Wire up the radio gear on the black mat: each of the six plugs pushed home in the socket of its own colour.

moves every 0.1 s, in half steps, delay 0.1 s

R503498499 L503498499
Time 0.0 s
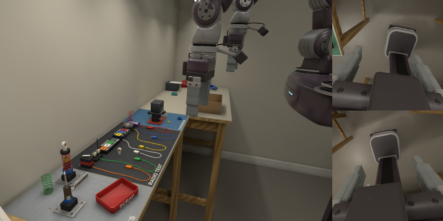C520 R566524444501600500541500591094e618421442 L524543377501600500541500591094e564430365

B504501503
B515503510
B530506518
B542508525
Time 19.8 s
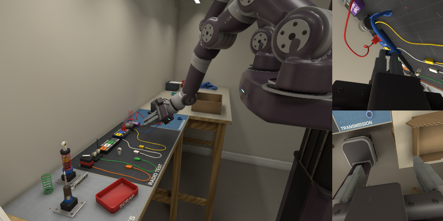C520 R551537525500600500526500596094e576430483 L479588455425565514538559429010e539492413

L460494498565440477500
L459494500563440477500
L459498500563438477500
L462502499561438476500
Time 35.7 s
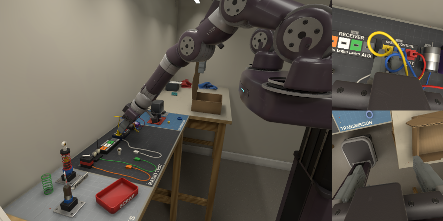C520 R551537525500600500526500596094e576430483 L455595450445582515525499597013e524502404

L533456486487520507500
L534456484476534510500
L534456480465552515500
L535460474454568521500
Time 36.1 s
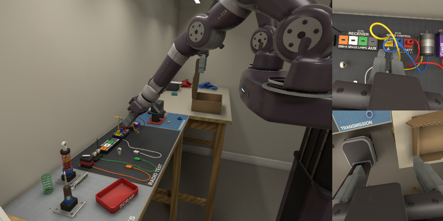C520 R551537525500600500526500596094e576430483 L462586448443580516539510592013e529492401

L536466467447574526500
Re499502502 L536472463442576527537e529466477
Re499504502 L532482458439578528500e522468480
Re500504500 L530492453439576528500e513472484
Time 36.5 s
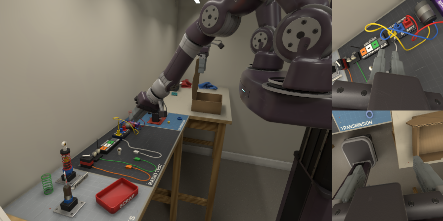C520 R551537525500600500526500596094e576430483 L469578441437576518573548548018e537483395

L527504451438574530500
L521512454438572530500
L518516459437570532500
L513520464437568532500
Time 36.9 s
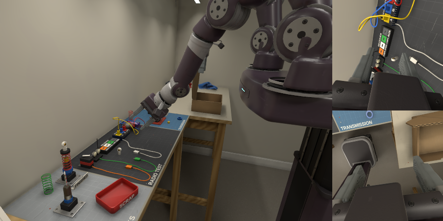C520 R551537525500600500526500596094e576430483 L475579430431569522562571468050e540480390

L510522469436568533500
L509522475434566532500
Re500502500 L505520482433564534500e468510528
L503518486435560535500
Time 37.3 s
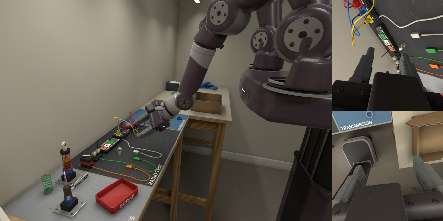C520 R551537525500600500526500596094e576430483 L477584425427563525514550415050e536483392

L502516492442554532500
L501510494449544527500
L500506496464530519500
L502504496480518512500
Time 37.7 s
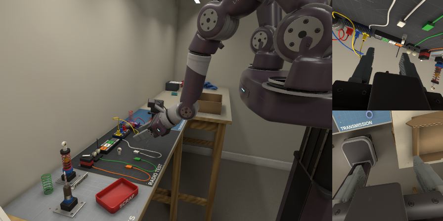C520 R551537525500600500526500596094e576430483 L477587424424558528474512404050e534487393

L502502496490508506500
hold
hold
hold
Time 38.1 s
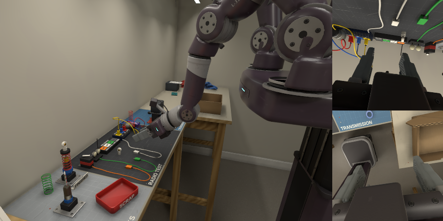C520 R551537525500600500526500596094e576430483 L477588423423557529466501406050e534488394

L499510497502500501469
L496524495
L496534495
Re500498500 L496538495501498498500e503540495
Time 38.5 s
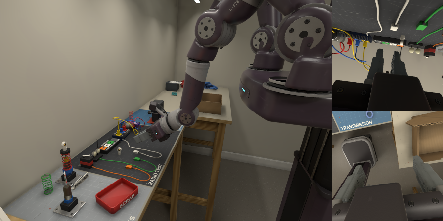C520 R551537525500600500526500596094e576430483 L476592423423556529466501406019e533491394

Re499498502 L498538495e504542493
L500534496
L502528496
Re497500501 L502524496e505528496
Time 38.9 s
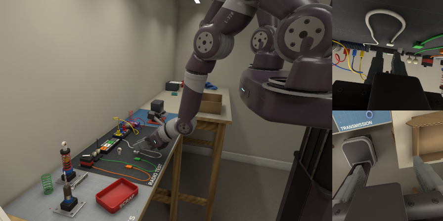C520 R551537525500600500526500596094e576430483 L475600423423557528467502406019e533500393

L501516498e507522495
Re501502498 L501510498e505516496
L502504496
L502500496
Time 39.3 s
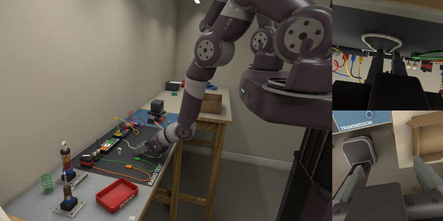C520 R551537525500600500526500596094e576430483 L475604423423557528467502406019e534504392

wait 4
L503500499
hold
hold
L503500499500500500481
hold
L502500501
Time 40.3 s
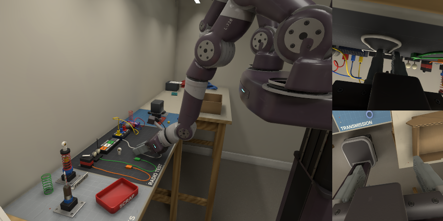C520 R551537525500600500526500596094e576430483 L475604422422557528467501406012e534505392

hold
L501498498
L501492498
L498484499
